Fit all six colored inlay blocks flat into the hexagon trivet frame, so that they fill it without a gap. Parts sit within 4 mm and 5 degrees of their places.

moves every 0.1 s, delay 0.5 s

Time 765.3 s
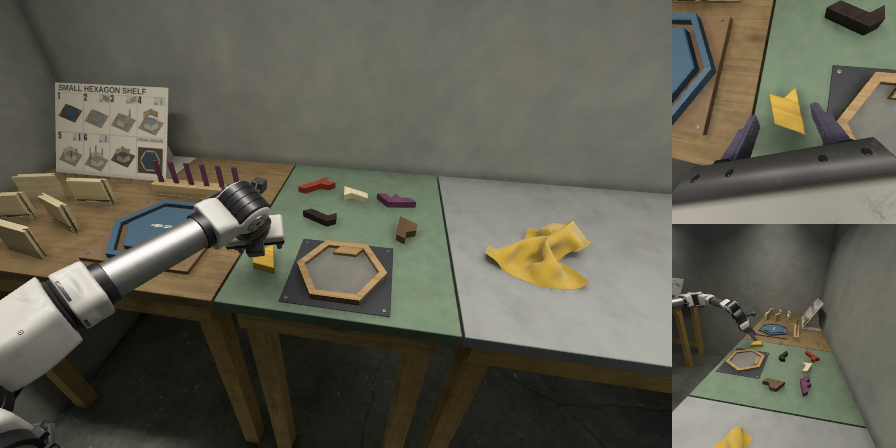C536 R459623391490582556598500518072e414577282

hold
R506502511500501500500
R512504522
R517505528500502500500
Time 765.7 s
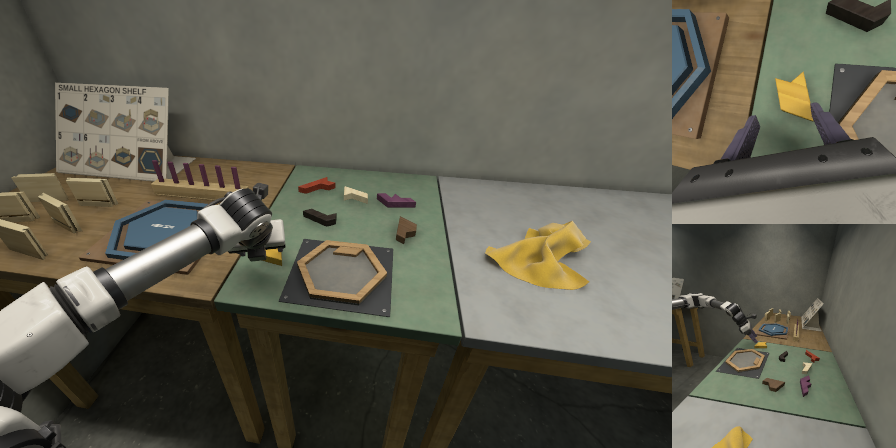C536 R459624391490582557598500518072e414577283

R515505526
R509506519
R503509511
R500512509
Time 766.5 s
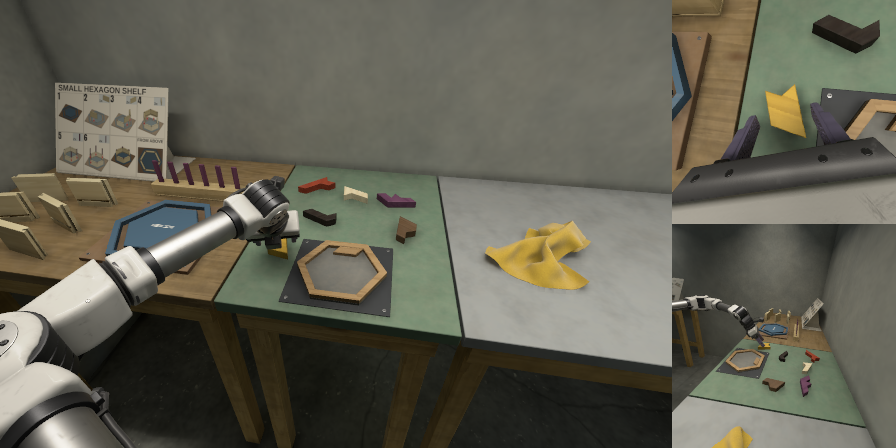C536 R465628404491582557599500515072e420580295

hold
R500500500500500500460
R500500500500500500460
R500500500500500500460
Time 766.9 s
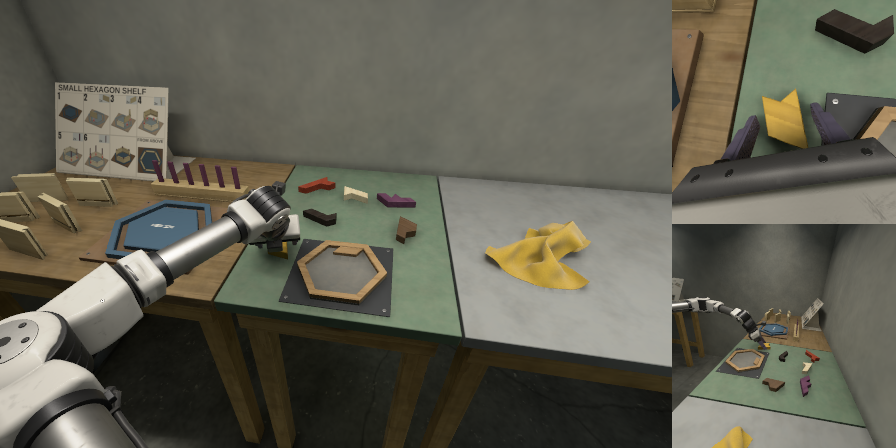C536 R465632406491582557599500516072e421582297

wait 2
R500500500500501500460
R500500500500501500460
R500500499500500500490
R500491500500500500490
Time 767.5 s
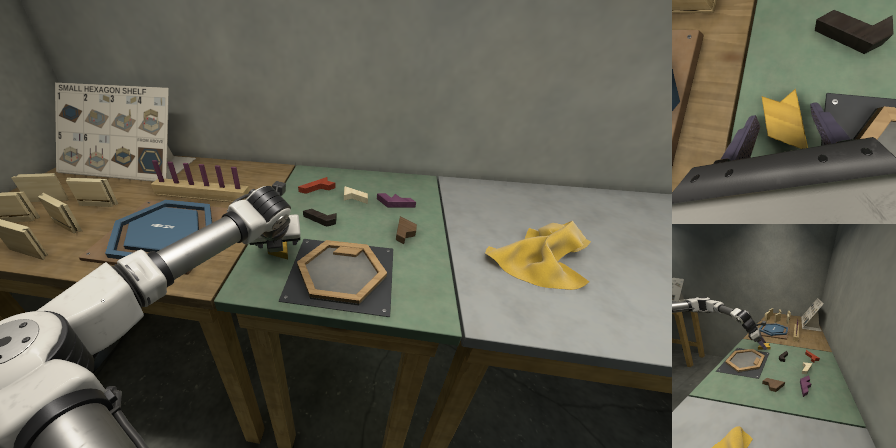C536 R465631406491582557599500516059e421582297

R500476500500500500490
R505471498500499500500
R515480495500498500500
R531492491500497500500
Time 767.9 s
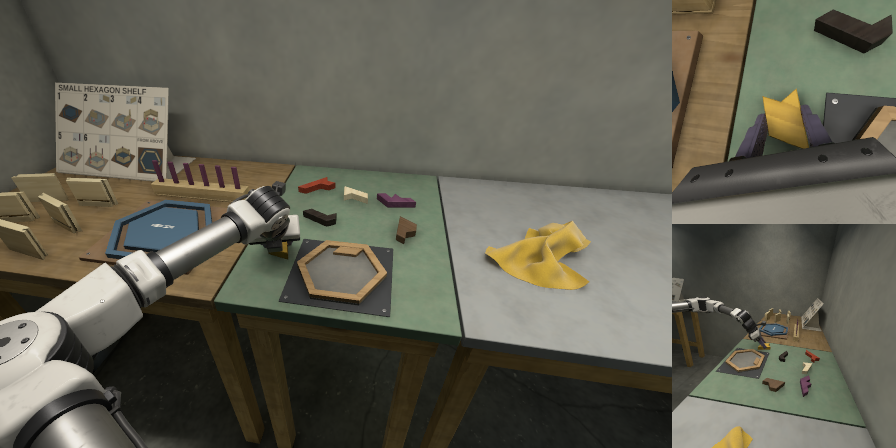C536 R465631406491582557599500515047e421582296

R547497486500495500500
R558499482500493500500
R562500481500493500500
R563501481500493500500
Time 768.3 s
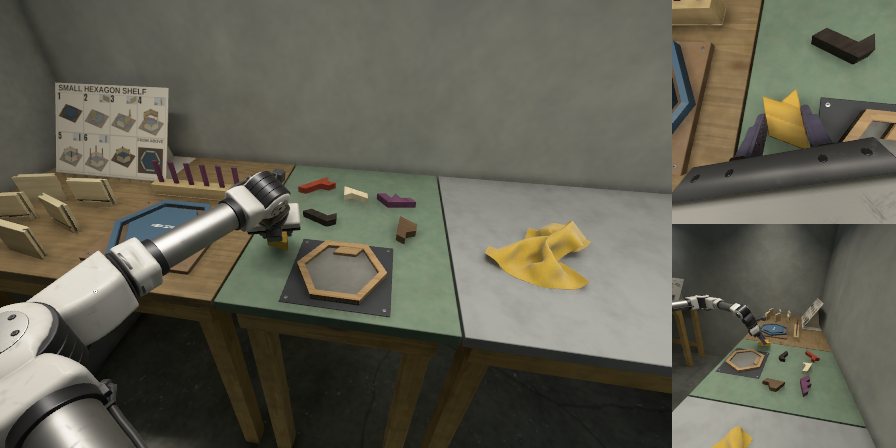C536 R467623405491582557599500516047e422577297

R562502481500493500500
R553502483500494500500
R539502488500496500500
R523502493
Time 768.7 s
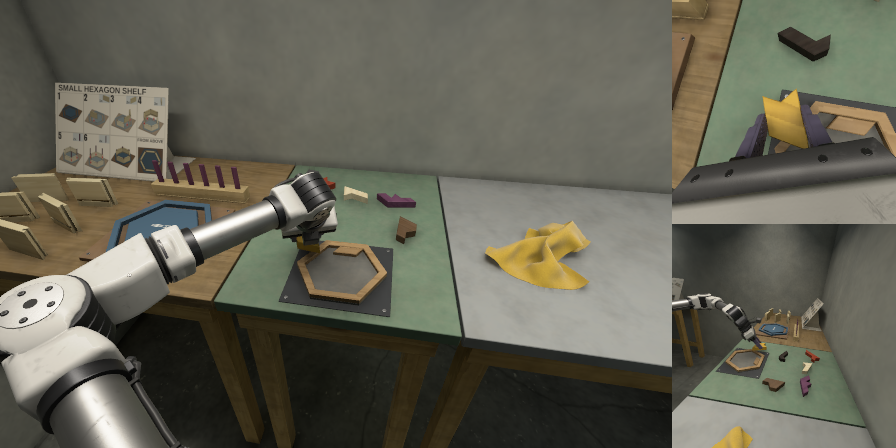C536 R489622398486581556597500525047e429574306

R509501497500499500500
hold
R500500500
hold
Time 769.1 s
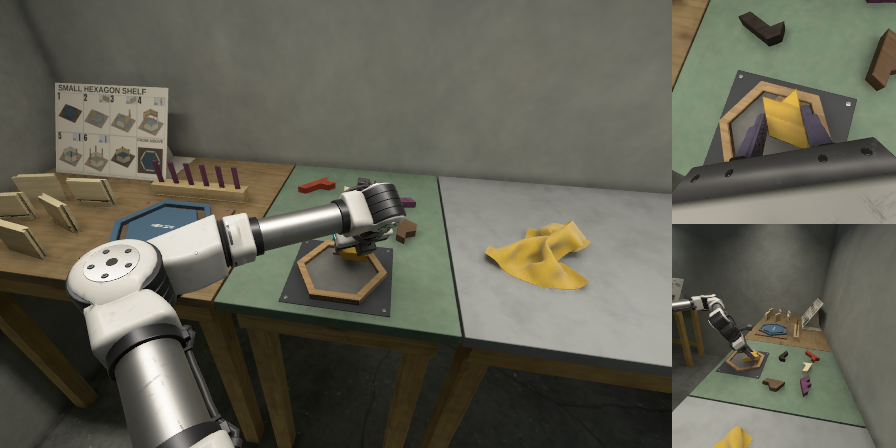C536 R511623392481581555594500533047e442573318

R500502499499500500500
R501505497
R501507496499499500500
R501506497
R500506499
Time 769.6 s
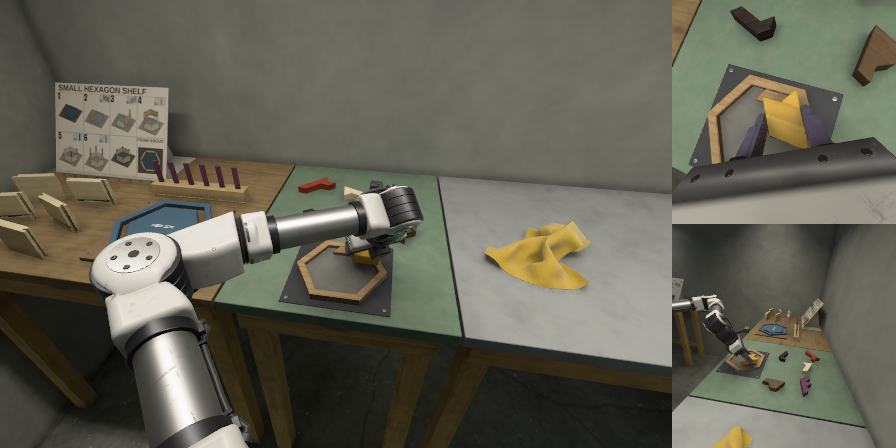C536 R514623391480581555594500534047e444573319

R500506500
R500507500
R500508500
R500507500
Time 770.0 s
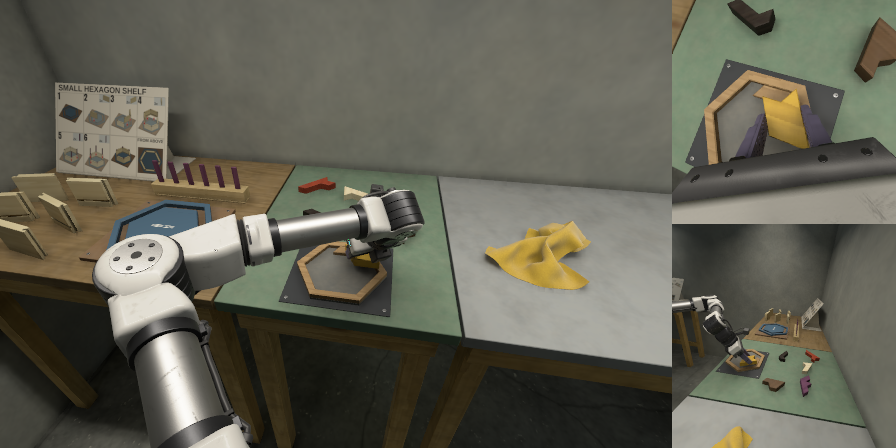C536 R514625390480582554594501535047e444574319

hold
hold
R501501500500500500525
hold
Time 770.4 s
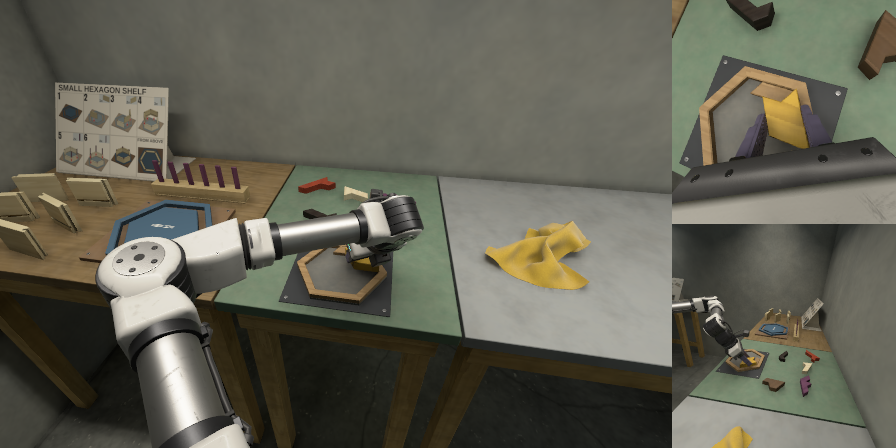C536 R514628390480582554594501535047e444576320

hold
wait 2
R500501501
hold
hold
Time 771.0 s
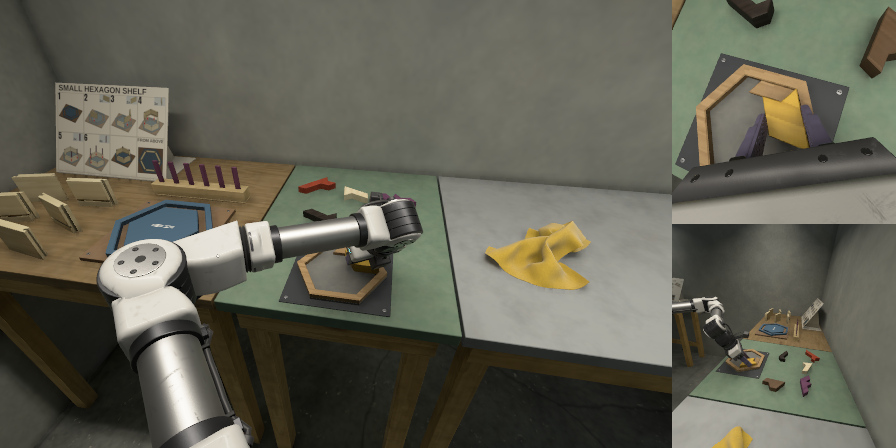C536 R514629390480582554594500535051e444576320

R501494502
R502482503500501500500
R509478509500505500500
R521485519501512500500
R534495531501519500500
R543499540502524500500
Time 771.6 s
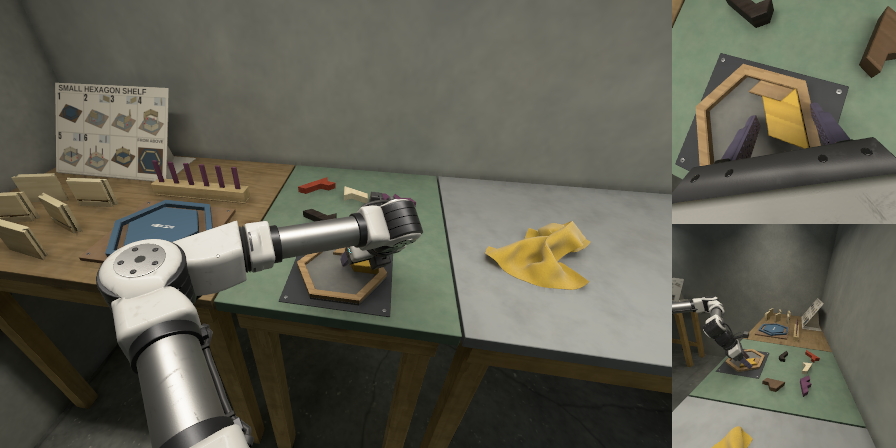C536 R514629390480582554594500534072e444576320

R547502543502527500500
R548504543502528500500
R542505537502524500500
R531505527502517500500
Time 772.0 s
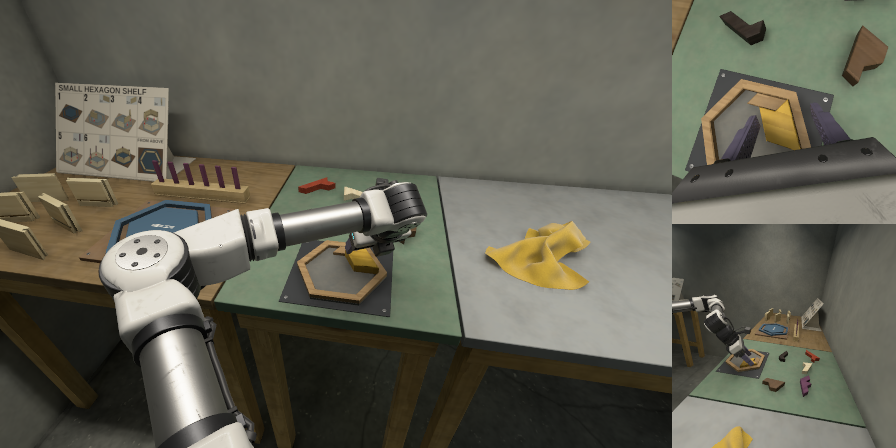C536 R520622395487582556597500523072e449574322

R518503515502510499500
R507501506501505499500
hold
hold
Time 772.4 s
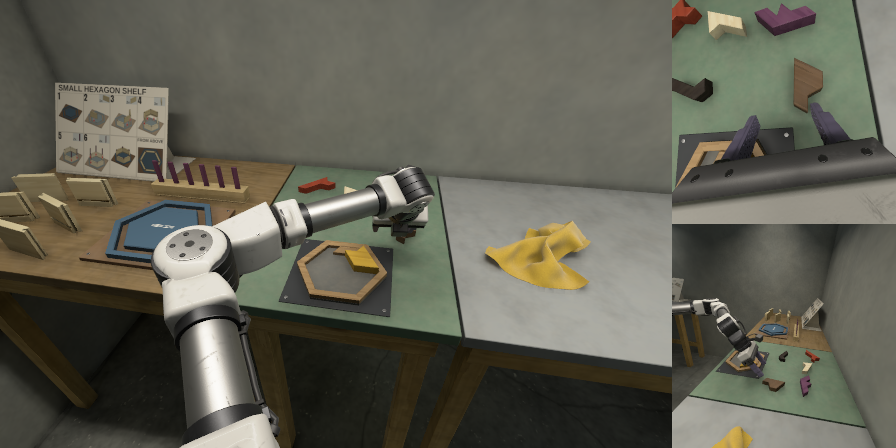C536 R540623413508581559599500486072e461578329

hold
R502508503
R503516506500499500500
R504519508
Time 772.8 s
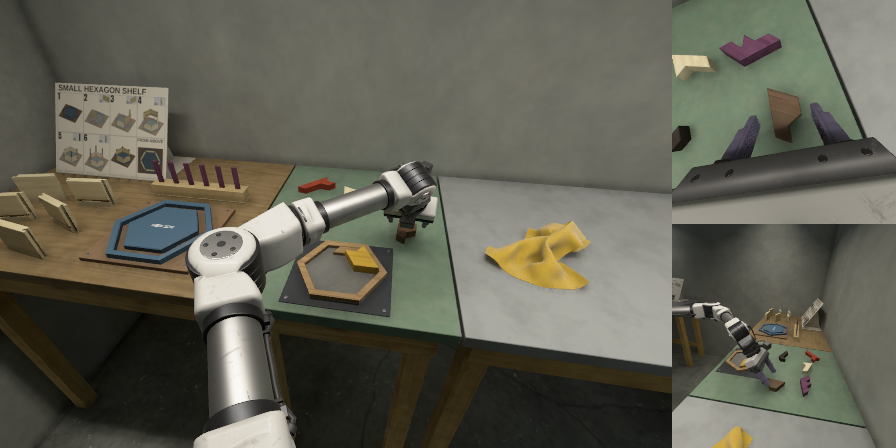C536 R546624419517580558596500473072e464579330

R503516510
R502510507
hold
hold
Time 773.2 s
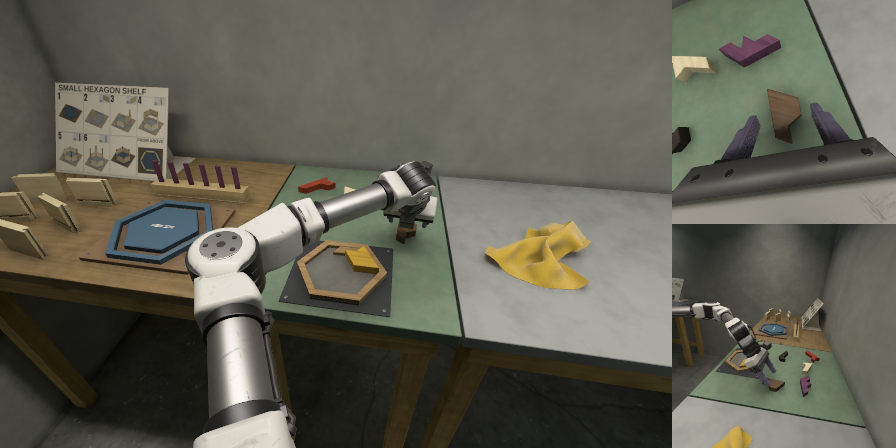C536 R547626419517580558596500473072e465581331

hold
R500499500500500500460
R500500500500500500460
R500500500500500500460
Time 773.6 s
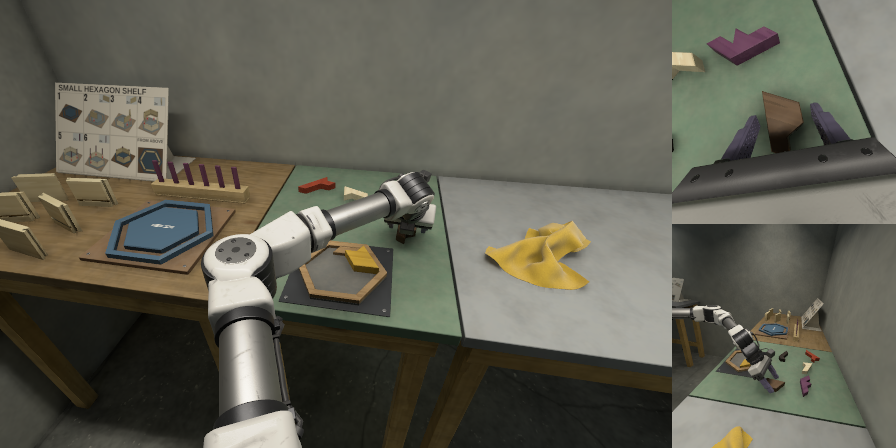C536 R548631423516580558596500474072e468583332

hold
R500500500500500500460
R500500500500500500460
R500500500500500500490
R500500500500500500490
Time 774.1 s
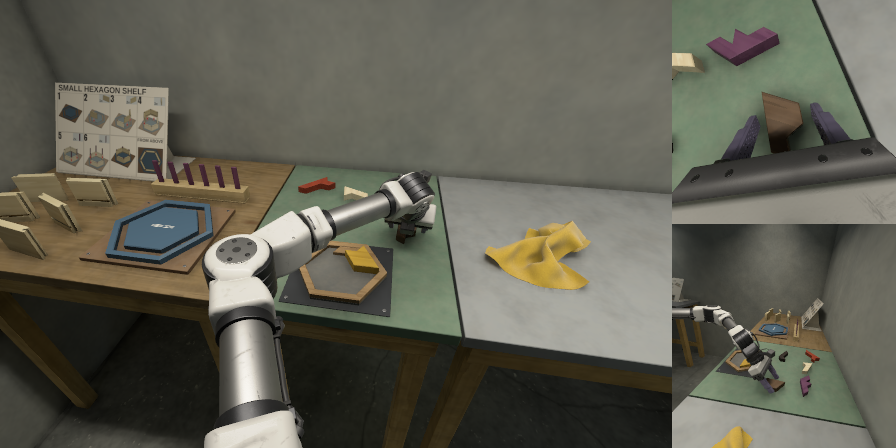C536 R548631423516580558596500474058e467583332

R500491500500500500490
R500476500
R496469497500499500500
R489475491500496500500
R477486483500493500500
R463495473500488500500
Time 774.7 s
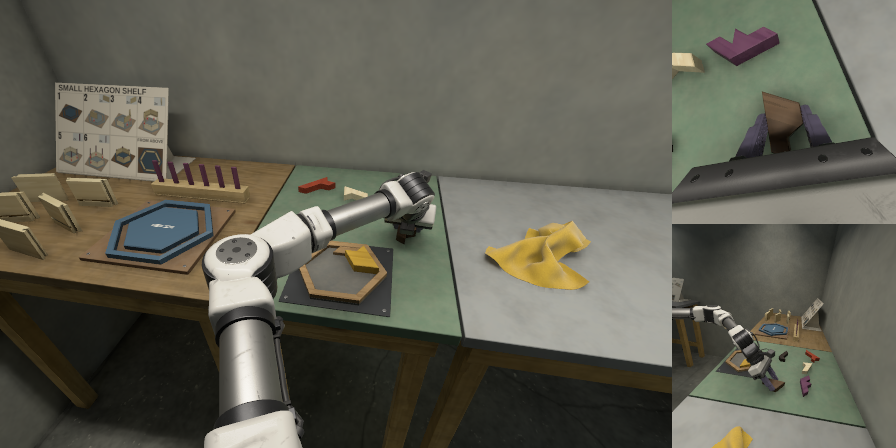C536 R548631422516580558596500474046e467583332

R453499465500485500500
R449500461500484500500
R448500461499483500500
R448501460499483500500
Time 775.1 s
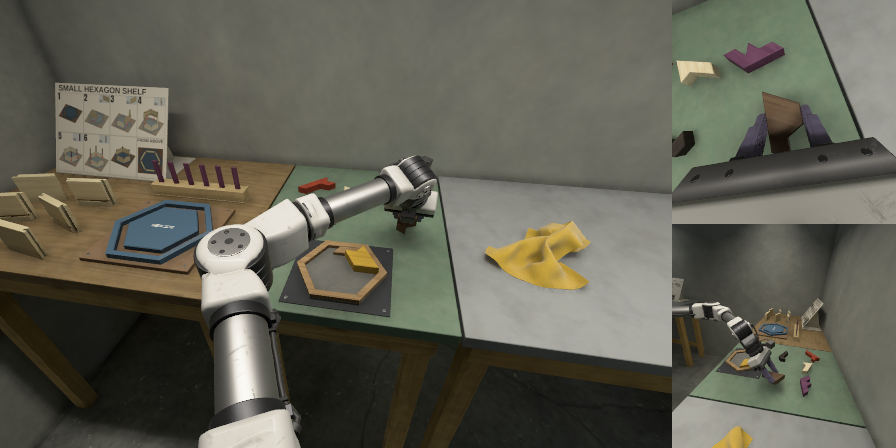C536 R545621420514579559597500477046e463577330

R448501460499483501500e464490471
R447502460500483501500
R450505462500484500500
R456510466499486500500
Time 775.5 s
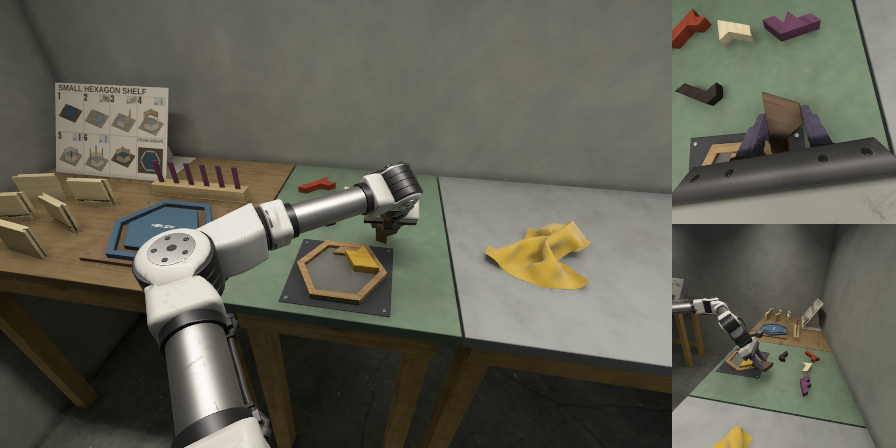C536 R525620405502579561600499498046e445575320

R468510475499489500500
R482508486
R493506495500497500500
R498503499
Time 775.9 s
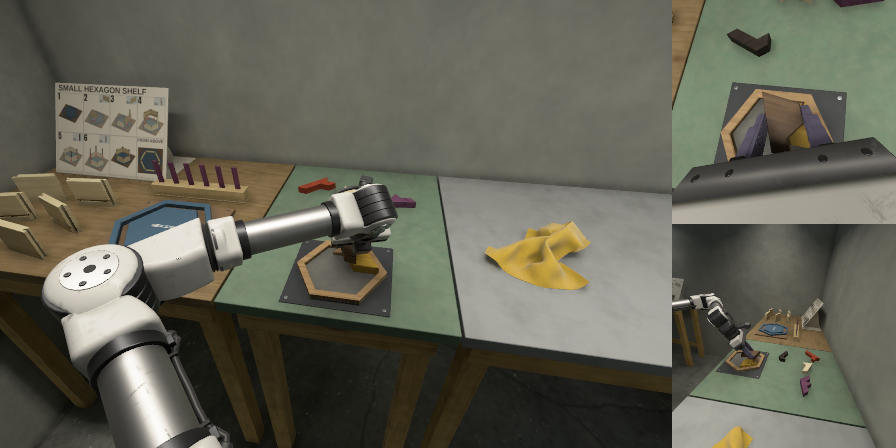C536 R504621389487579560598500522046e431572307

hold
hold
R501503500499500500500
R502506501
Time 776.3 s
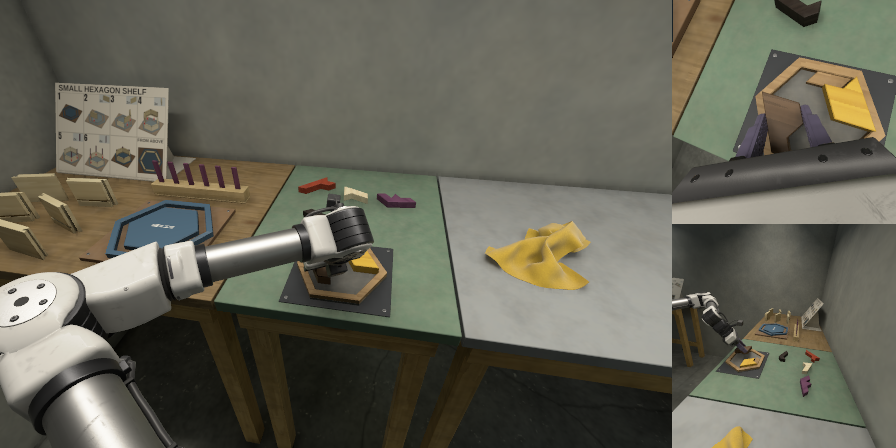C536 R492624380480579557594500534046e426573302

R501507501499501501500
R500507500
R499507499500500500500
R498507499
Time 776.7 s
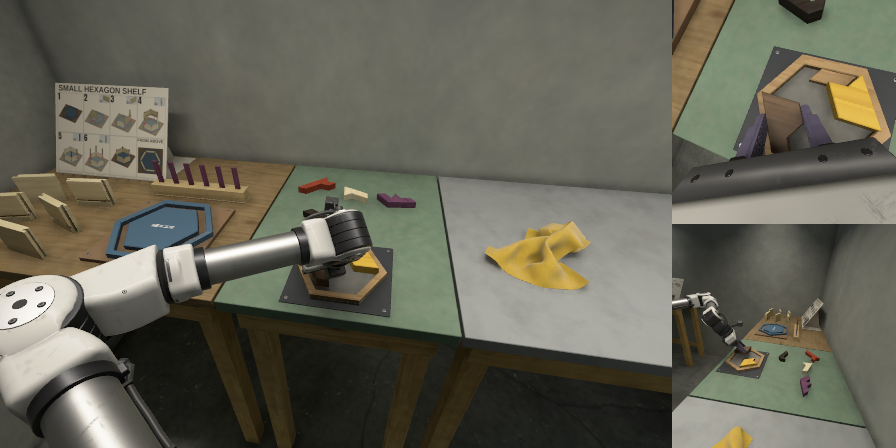C536 R492625380479580557594500535046e426574302

R498505499
hold
hold
hold
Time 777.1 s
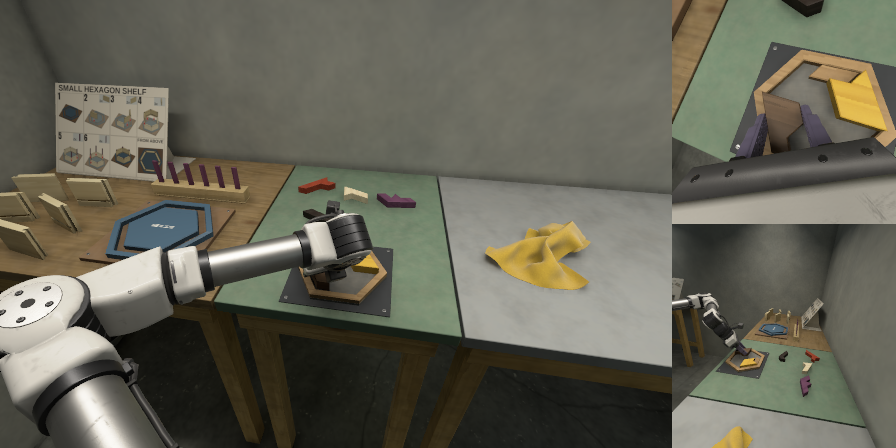C536 R492628380479580556594501534046e426575302

R500501500499500500525
hold
hold
hold
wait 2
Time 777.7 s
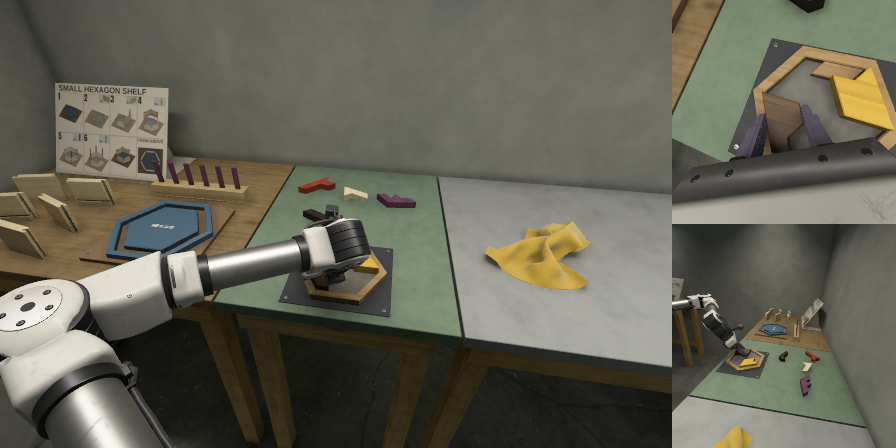C536 R492629380479580556594501534046e426575302

R500493501
R501480501500501500500
R509476505498508499500
R521485511495517498500
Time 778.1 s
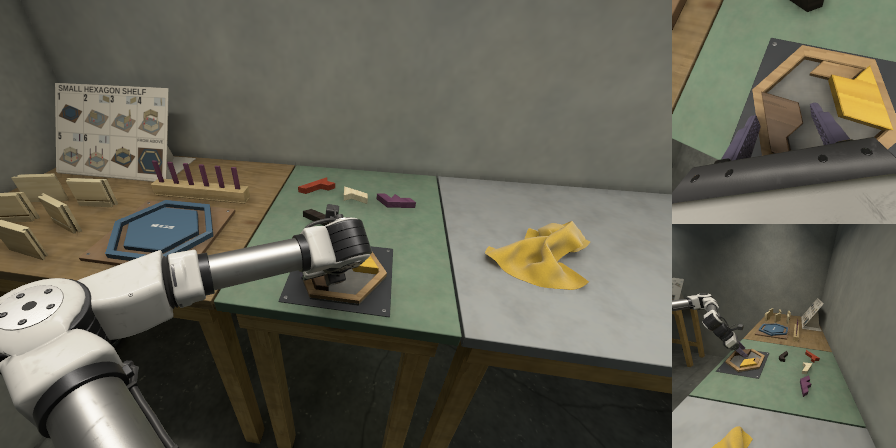C536 R492629380479580556594501534071e426575302

R533496517491526498500
R540501520489533499500
R543502521488536501500
R543502521488537502500
